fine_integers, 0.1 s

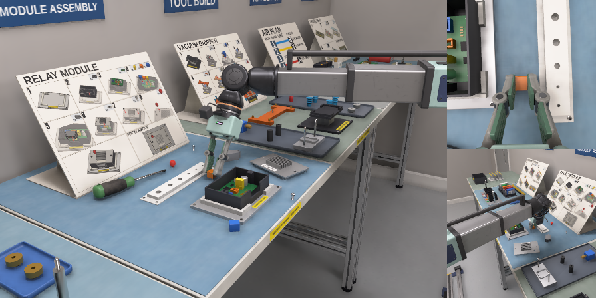R 420 -700 28, 49 0 -87, 0 -100 0, 17. Camera 1189 -180 446, -78 -50 -37, -53 85 -1
41971,-70031,2757,30335,-28,8019,1700

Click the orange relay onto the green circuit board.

41970,-70039,3144,30338,-34,8010,24
